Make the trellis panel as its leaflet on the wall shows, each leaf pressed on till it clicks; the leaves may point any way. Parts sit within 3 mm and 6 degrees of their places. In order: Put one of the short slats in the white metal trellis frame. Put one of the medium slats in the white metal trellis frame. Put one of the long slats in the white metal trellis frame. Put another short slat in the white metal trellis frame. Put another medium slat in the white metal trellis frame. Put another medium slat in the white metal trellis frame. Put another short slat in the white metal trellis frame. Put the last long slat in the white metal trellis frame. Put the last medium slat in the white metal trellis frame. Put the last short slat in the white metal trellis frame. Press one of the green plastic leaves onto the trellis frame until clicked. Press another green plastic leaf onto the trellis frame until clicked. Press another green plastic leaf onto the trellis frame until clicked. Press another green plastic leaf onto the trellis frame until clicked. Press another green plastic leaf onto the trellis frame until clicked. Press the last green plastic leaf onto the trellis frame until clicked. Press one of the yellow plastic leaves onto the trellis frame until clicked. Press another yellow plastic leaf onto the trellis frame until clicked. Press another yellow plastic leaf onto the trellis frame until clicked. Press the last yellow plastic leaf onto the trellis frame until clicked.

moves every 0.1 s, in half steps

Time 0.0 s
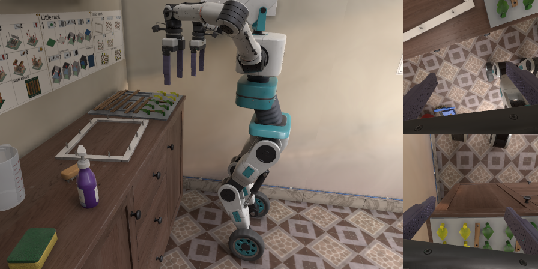C525 R496586635500600500471500404128e526529704 L472576548500600500529500596128e524509493

hold
B500500502
B500500507
B500500515
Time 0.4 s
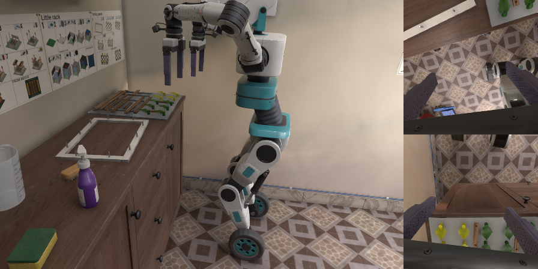C525 R496586635500600500472500404128e525529703 L472576547500600500528500596128e525509493

B500500523
B500500530
L501500497 B500500536
R499500498 B500500543
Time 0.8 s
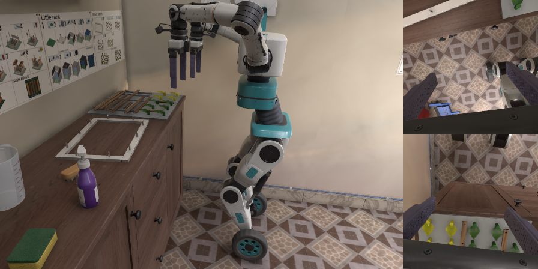C525 R493586625500600500481500402128e517529698 L479576535500600500518500598128e535509488

B500500549
B500500555
B500500561
B500500566
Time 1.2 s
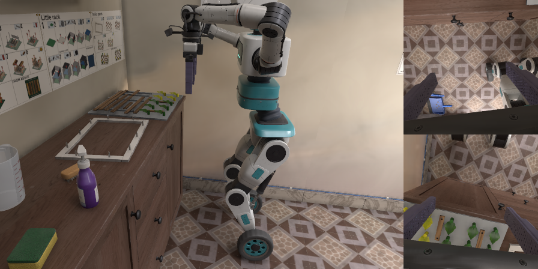C525 R491586612500600500496500400128e502529685 L490576521500600500504500600128e554509481

B500500570
L502500499 B500500573
B500500577
B500500580
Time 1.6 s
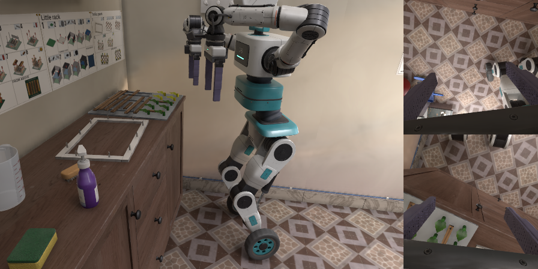C525 R492586588500600500521500402128e487529665 L514576499500600500478500598128e583509478

B500500581
B500500582
B500500583
R502500499 B500500584
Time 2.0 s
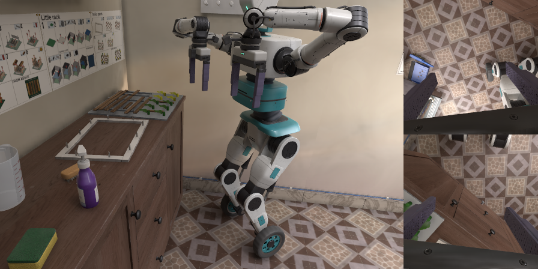C525 R499586565500600500545500411128e475529639 L543576485500600500455500589128e614509481

B500500583
B500500581
B500500579
B500500576
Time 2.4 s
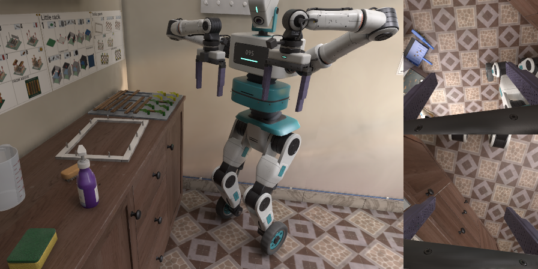C525 R510586548500600500563500423128e469529610 L569576479499600500437500577128e643509492

B500500573
B500500569
B500500565
B500500560
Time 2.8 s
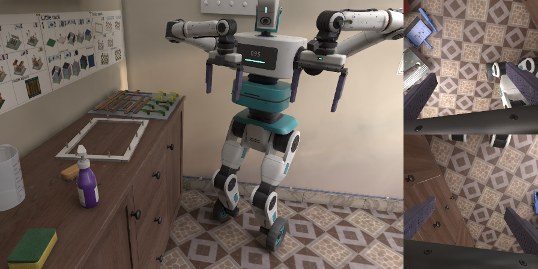C525 R525586532500600500580500440128e471529586 L599576479499600500420500560128e666509507

R498500501 B500500554
B500500548
L497500499 B500500541
B500500535
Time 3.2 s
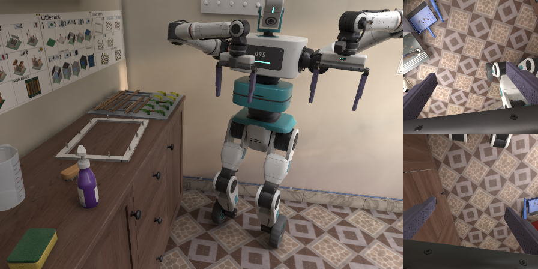C525 R535586525500600500587500451128e474529570 L616576482500600500413500549128e679509521

B500500528
B500500521
B500500513
R498500501 L498500501 B500500506
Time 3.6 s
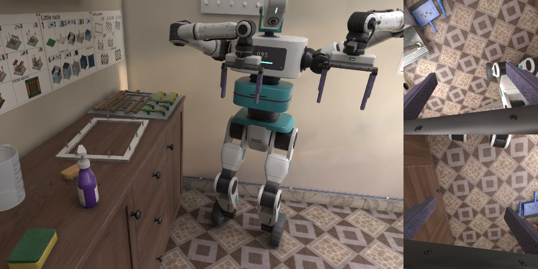C525 R540586522500600500590500456128e477529562 L622576484500600500410500544128e684509527

B504500502
B513500500
B524500500
L497502495 B534500500
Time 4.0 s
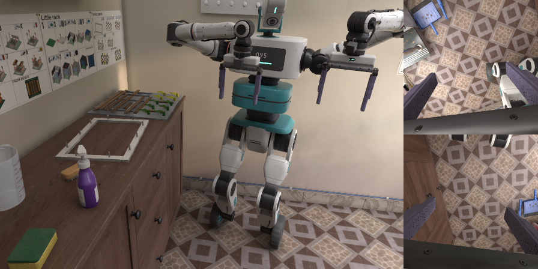C525 R537586516500600500590500456128e475529557 L619576478500600500410500543128e682509523

B543500500
B551500500
B558500500
B563500501
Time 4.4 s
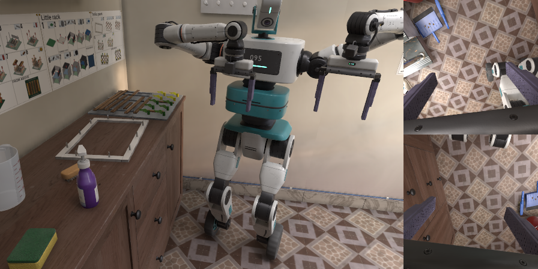C525 R527586495500600500590500456128e465529538 L609576457500600500410500544128e672509503

B566500501
B567500500
B566500500
B564500500
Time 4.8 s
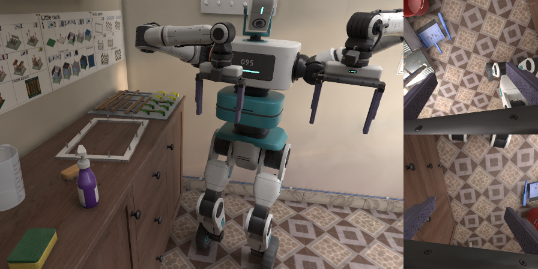C525 R514586469500600500590500456128e453529512 L597576431500600500410500543128e660509477

B561500500
B555500500
B548500500
B540500500
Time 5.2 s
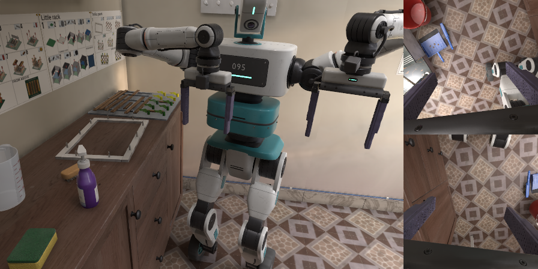C525 R505586450500600500590500456128e442529490 L587576412500600500410500543128e649509455

B531500500
B520500501
B509500500
B502500495
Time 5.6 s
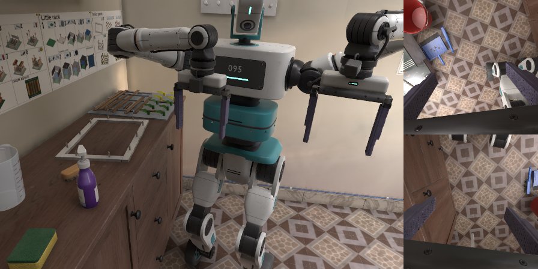C525 R500586441500600500590500456128e438529481 L583576403500600500410500543128e645509446

B499500484
B500500470
R497500499 L497500499 B500500456
B501500444
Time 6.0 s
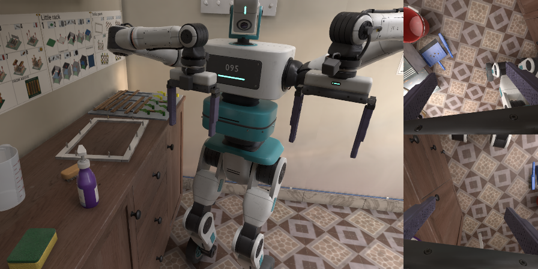C525 R492586446500600500585500447128e435529490 L571576400500600500415500553128e638509439

R498500501 B501500436
R498500501 L498500501 B500500430
B500500428
B500500428
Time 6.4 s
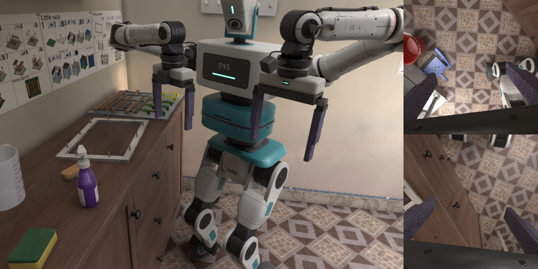C525 R477586459500600500572500430128e430529514 L544576398500600500428500569128e618508421

B500500432
B500500439
B500500448
B500500460
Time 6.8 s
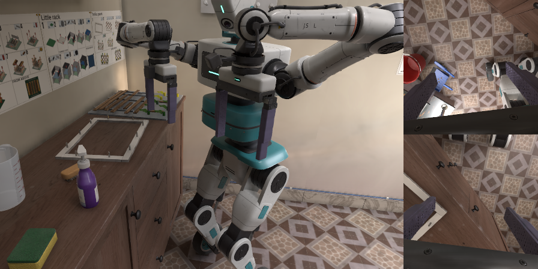C525 R467586472500600500559500419128e430529535 L522576400500600500441500581128e598508409

B500500473
R502500499 L502500499 B500500488
L504500498
hold
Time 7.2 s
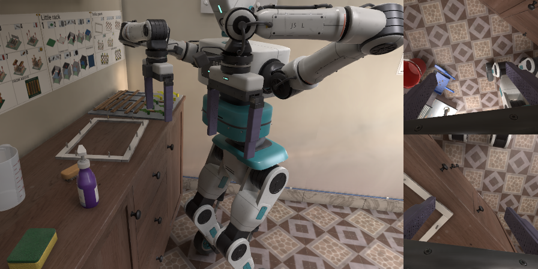C525 R465586475500600500556500417128e431529541 L518576400500600500444500583128e593509407

hold
hold
R478496506496504500500
R454490510491510500500
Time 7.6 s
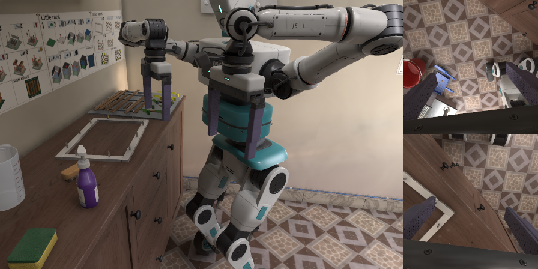C525 R462586475500600498554498416128e430530543 L518576400500600500444500583128e593509407

R428486520485516500500
R409484531481520502500
R401484539482522504500
R400484546483524506500
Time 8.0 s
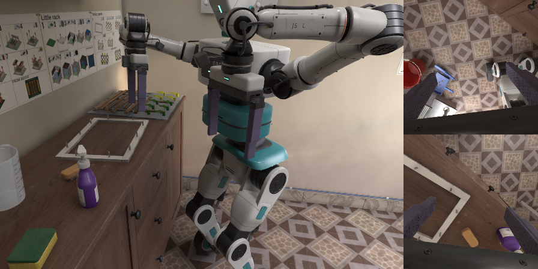C525 R443582483497599485541487410128e426532561 L518576400500600500444500583128e593509407

R403486553485524507500
R407488560486524508500e505510597
R412490567490526511500
R416490572492526510500
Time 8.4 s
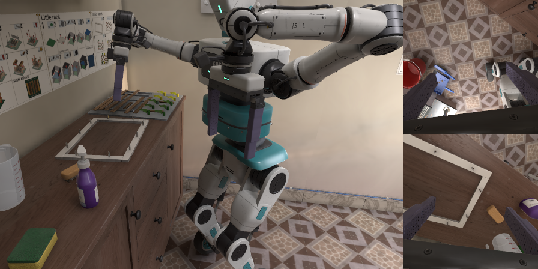C525 R423580497486596477524480405128e427535582 L518576400500600500444500583128e593509407

R419490577492526512500
R422492584492526512500
R431492589495526513500
R434492592498526514500
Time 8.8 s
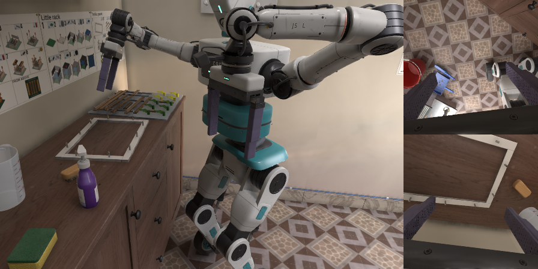C525 R407578515473593475507476403128e432540600 L518576400500600500444500583128e593509407

R440490596500526513500
R445488600500526513500
R451488604500524515500
R456488606503524516500
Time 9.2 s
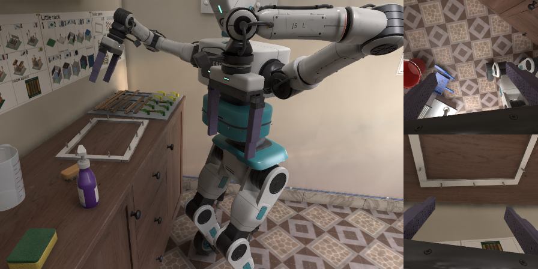C525 R397576535461590480494476403128e441544615 L518576400500600500444500583128e593509407

R464486609505526515500
R469482611507528515500
R477480612507526515500
R484480613509526516500
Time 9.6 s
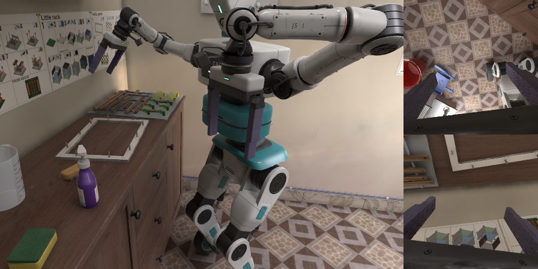C525 R390572559448585492478478405128e451548626 L518576400500600500444500583128e593509407

R489476615509526516500
R494474613511526515500
R502470614514526516500e541524527 Le500500500
R510468612514526516500
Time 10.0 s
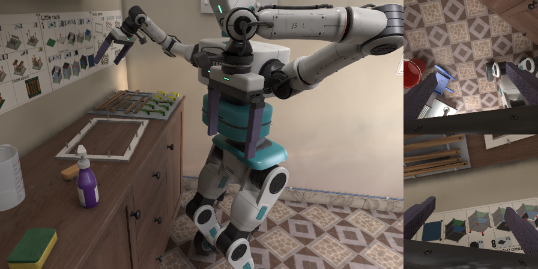C525 R390565587438577512460482410128e462553633 L518576400500600500444500583128e593509407

R516464611514526516500
R521462609517526514500
R529460606517524514500
R534456603517524514500e546504519
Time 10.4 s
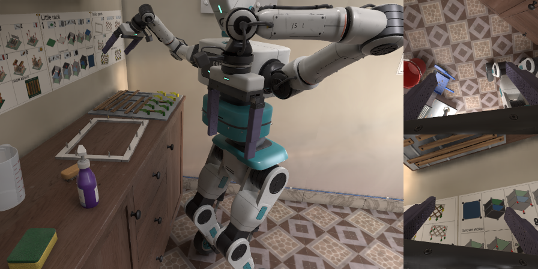C525 R394558608434569530448486416128e471557638 L518576400500600500444500583128e593509407

R540450602519526513500e554488521
R546448595521526512500e561476523
R549446588521524512500e567470522
R549446579521522512500e571464516 Le500500500
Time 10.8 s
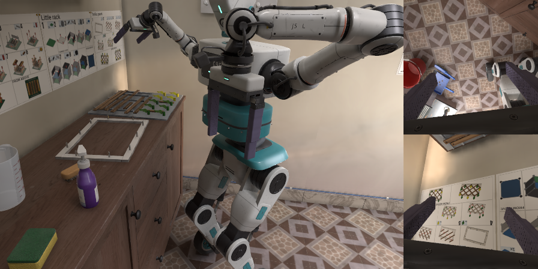C525 R404547629435557551434492425128e485553642 L518576400500600500444500583128e593509407

R542456558516518510500e561464509
R531468539512512508500e548470504
R515484519e524484500
R503496507503502501500
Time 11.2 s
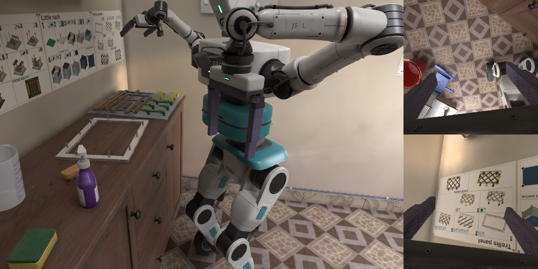C525 R411540638438548562428495431128e495547644 L518576400500600500444500583128e593509407

hold
hold
R500510491493500499500
R501520482486502498500e497490499
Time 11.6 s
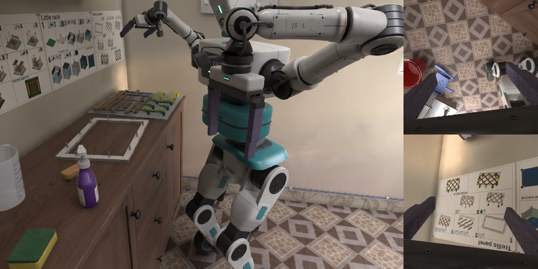C525 R411541637438550561427493432128e495548643 L518576400500600500444500583128e593509407

R503534472476504496500e500486500
R507544464471506494500e500484500
R512546459468508493500e497484499
R513546457466508494500e499486498
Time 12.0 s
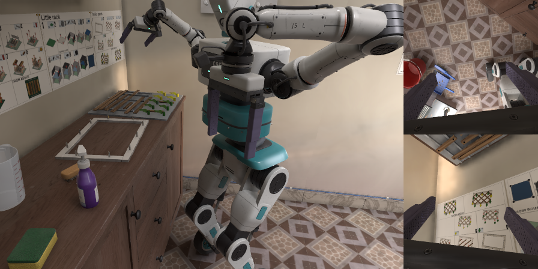C525 R413550629444565552423482439128e494544643 L518576400500600500444500583128e593509407

R518544457465510492500e499486498
R522542457467514491500e499482498
R524540456471516489500e497478497
R526536455471516489500e498478496
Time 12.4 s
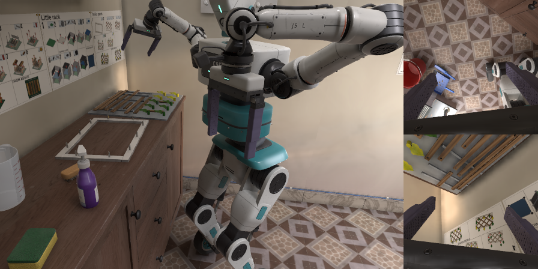C525 R418559619453579540416474452128e494540643 L518576400500600500444500583128e593509406

R528532456470516487500e500478496
R531530457472518487500e502474495
R533528456474520486500e504470494
R534524454474522488500e506468493
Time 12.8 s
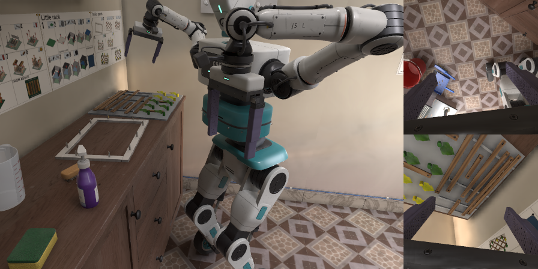C525 R424566610466590529408475471128e494534642 L518576400500600500444500583128e593509407

R536522455476522487500e507468492
R536520455477522484500e507464490
R534516458480522485500e508464490
R531512462483520486500e511466491
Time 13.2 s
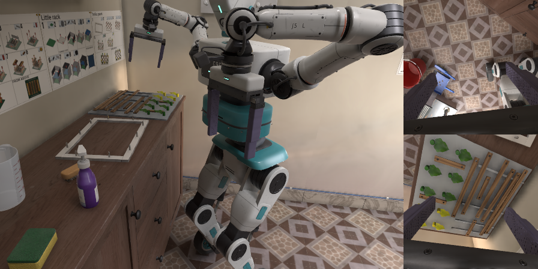C525 R432570600480596519402481491128e496526639 L518576400500600500444500583128e593509407

R526508470486516489500e508472490
R515504480490510493500e509478491
R507504490494504496500
hold
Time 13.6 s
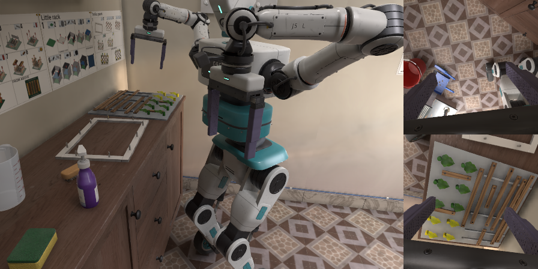C525 R435571596486598514401486498128e497522638 L518576400500600500444500583128e593509407

R500500500
hold
R499502503
R492510517
R484522536499502498460
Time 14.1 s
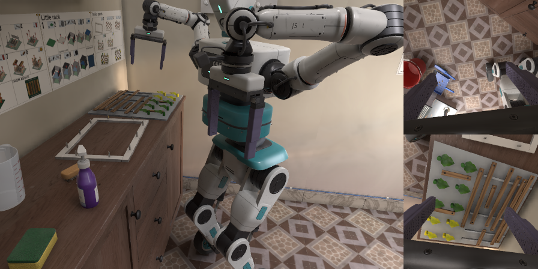C525 R434571598486598514401486498128e498522638 L518576400500600500444500583128e593509407

R474536558498504496460
R466546575497504497460
R462550586497504497500
R461552588496504495460
